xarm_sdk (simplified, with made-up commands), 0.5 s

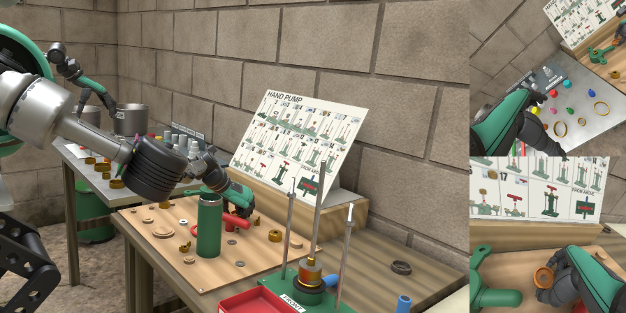R 651 -100 16, 23 32 -92, 84 -55 2, 29, tips 15 16 125, 15 75 126, 6 43 74, -10 40 65, -21 39 59. L 384 349 242, 0 0 -100, -100 0 0, 96, tips 15 12 123, 21 -106 124, 4 -106 125, -12 -107 122, -28 -104 102. Camera -24 -956 501, 58 77 -27, 81 -59 6
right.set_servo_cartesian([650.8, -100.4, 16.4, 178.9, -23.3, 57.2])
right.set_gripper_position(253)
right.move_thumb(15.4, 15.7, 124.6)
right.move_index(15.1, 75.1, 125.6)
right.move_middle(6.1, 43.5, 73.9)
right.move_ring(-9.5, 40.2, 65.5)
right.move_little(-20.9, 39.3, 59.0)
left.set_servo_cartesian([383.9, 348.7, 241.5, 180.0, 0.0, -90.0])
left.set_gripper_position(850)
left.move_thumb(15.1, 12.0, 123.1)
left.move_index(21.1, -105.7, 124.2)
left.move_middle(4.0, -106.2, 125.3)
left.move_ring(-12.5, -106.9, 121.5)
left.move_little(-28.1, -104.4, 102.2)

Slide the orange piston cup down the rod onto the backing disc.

right.set_servo_cartesian([650.1, -104.1, 46.1, 178.9, -23.3, 57.2])
right.set_gripper_position(113)
right.move_thumb(15.4, 24.9, 123.5)
right.move_index(15.3, 67.4, 124.5)
right.move_middle(6.1, 43.5, 68.6)
right.move_ring(-9.8, 40.1, 60.3)
right.move_little(-21.2, 39.9, 54.4)
left.set_servo_cartesian([384.0, 348.7, 241.5, 180.0, 0.0, -89.9])
